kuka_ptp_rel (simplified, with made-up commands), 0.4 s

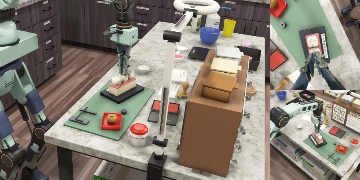R joints 7 47 14 65 -11 68 -71, 659 10 121, 2 0 -100, -98 20 -2, 7. Torso joints 394. Base. Camera 1164 -1109 701, -33 81 -48, 92 40 5

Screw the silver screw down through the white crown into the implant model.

PTP_REL {A1 -5.08, A2 -0.29, A3 -9.46, A4 -0.45, A5 7.45, A6 0.03, A7 41.95}
GRIP(0.0)
